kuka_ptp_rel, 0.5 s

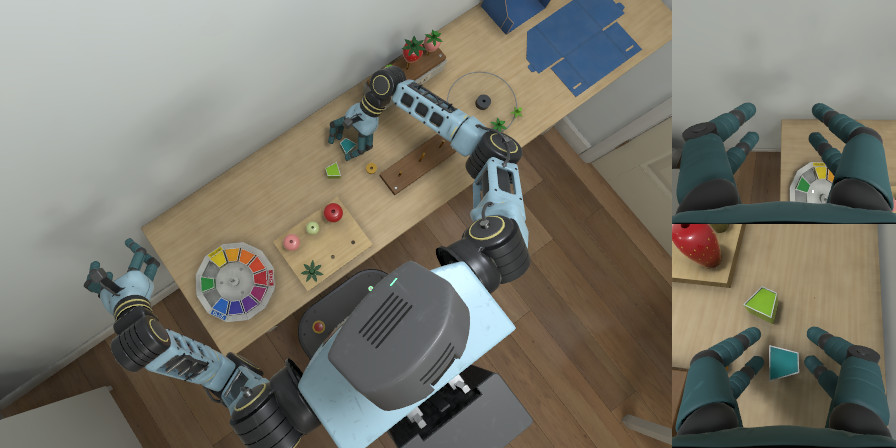R joints 36 45 -43 72 94 -79 0, 488 -231 39, -8 61 -79, 99 13 0, 47, tips 19 -32 131, 19 32 131, -19 32 131, -19 -32 131. L joints 13 12 21 143 24 -104 87, 471 328 323, 82 0 -58, 0 -100 0, 58, tips 19 37 131, 19 -37 131, -19 -37 131, -19 37 131. Torso joints 742. Base. Camera 151 56 1213, 15 -12 -98, -59 -81 1

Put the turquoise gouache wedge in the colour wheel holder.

R: PTP_REL {A1 0.03, A2 -0.04, A3 -0.01, A4 -0.07, A5 -0.01, A6 -0.02, A7 -0.02}
R: GRIP(37.4)
R: SET_thumb({thumb_x 0.0, thumb_y 5.1, thumb_z 0.0})
R: SET_index({index_x 0.0, index_y -5.8, index_z 0.1})
R: SET_middle({middle_x 0.0, middle_y -4.3, middle_z 0.7})
R: SET_ring({ring_x 0.0, ring_y 4.4, ring_z 0.7})
L: PTP_REL {A1 0.02, A2 0.01, A3 -0.03, A4 -0.05, A5 -0.02, A6 0.02, A7 0.00}
L: GRIP(58.1)
